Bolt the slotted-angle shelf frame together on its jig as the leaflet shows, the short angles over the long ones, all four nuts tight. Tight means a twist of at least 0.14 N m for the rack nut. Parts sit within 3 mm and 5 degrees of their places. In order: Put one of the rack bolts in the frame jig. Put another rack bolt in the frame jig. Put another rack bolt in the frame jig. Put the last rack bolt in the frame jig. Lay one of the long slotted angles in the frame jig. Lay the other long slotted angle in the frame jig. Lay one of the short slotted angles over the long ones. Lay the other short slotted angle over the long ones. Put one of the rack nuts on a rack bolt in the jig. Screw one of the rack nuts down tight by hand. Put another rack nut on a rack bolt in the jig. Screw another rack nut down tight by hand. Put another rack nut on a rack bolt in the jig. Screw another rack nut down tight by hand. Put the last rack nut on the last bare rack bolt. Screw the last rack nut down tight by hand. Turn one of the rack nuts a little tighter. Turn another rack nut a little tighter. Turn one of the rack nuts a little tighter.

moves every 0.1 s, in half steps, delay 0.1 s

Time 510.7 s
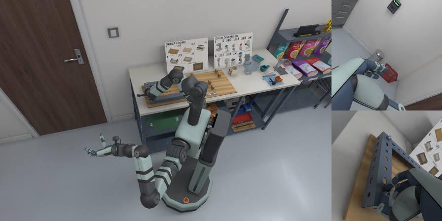C550 R483800527500600499522501598001t513533589i515554591m506537559r492535552e525703487 L417726383431505572567466567081t513510603i518411604m503411605r489410602e490748322

Rt501496500i499505500
Rt500495500
Rt496496500i503503500
Rt491500500i508499500
Rt488504500i511496500
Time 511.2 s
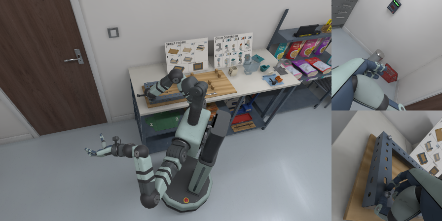C550 R483800526500600499522501598008t513528589i516559591m506537559r492535552e525703487 L417726383431505572566466567081t513510603i518411604m503411605r489410602e490748322

Rt491506500i509494500
Rt497506499i504494499
Rt503507499i498493498
Rt506508498i495493497
Rt506505499i495495498
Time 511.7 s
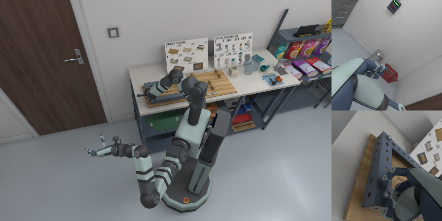C550 R483800527500600499522501598000t504535589i525552591m506537559r492535552e525703487 L417726383431505572566466567081t513510603i518411604m503411605r489410602e490748322

Ri497497499
R503502503t506504498i497497499
Rt507504497i497497498
Rt508504497i497497498
Rt508504497i496497498
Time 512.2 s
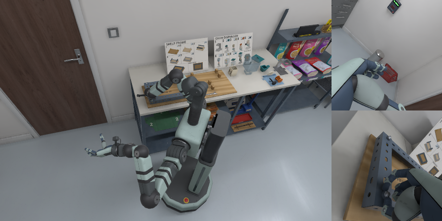C550 R483800527500600499522501598000t507535590i521552591m506537559r492535552e525703487 L417726383431505572566466567081t513510603i518411604m503411605r489410602e490748322

Rt508505497i496496498
hold
Rt505506497i498495498
Rt503499500i498501500
Rt502496500i498504500
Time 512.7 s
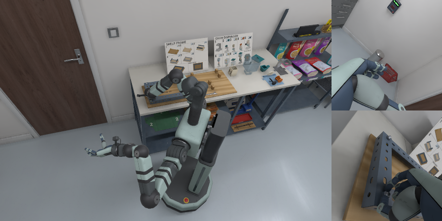C550 R483800527500600499522501598001t514533590i515554591m506537559r492535552e525703487 L417726383431505572567466567081t513510603i518411604m503411605r489410602e490748322

Rt502495500i499505500
Rt498496500i502504500
Rt493499500i506501500
Rt489503500i510498500
Rt489505500i510495500
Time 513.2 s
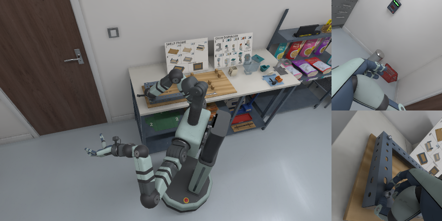C550 R483800527500600499522501598007t512528590i518559591m506537559r492535552e525703487 L417726383431505572566466567081t513510603i518411604m503411605r489410602e490748322

Rt494506499i506494499
Rt500507499i500493499
Rt505508498i496493498
Rt506507498i495493498
Rt506505498i496496499
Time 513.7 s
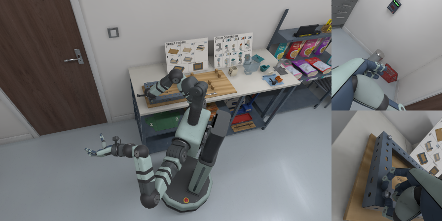C550 R483800527500600499522501598000t505535589i524551590m506537559r492535552e525703487 L417726383431505572566466567081t513510603i518411604m503411605r489410602e490748322

Rt506504498i497497499
Rt507504497i497497498
Rt508504497i497497498
Ri496497498
Rt508505496i496497497
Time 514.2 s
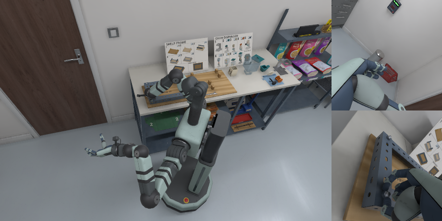C550 R483800527500600499522501598000t508534590i520552591m506537559r492535552e525703487 L417726383431505572566466567081t513510603i518411604m503411605r489410602e490748322

Rt507505496i496496497
hold
Rt505506497
Rt502498499i499502500
Rt501495499i499505500
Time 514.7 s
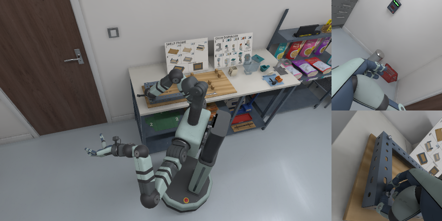C550 R483800527500600499522501598001t515533590i515554591m506537559r492535552e525703487 L417726383431505572567466567081t513510603i518411604m503411605r489410602e490748322

Rt499495499i500505500
Rt495497500i504503500
Rt491501500i509499500
Rt489505500i511496500
Rt492506500i508494500
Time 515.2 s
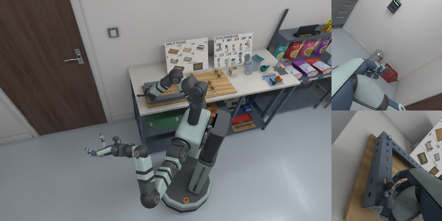C550 R483800527500600499522501598007t511528589i518559591m506537559r492535552e525703487 L417726383431505572566466567081t513510603i518411604m503411605r489410602e490748322

Rt497507500i502494500
Rt503507499i497493498
Rt506508498i495492497
Rt506505498i496495498
Rt506504498i497497499
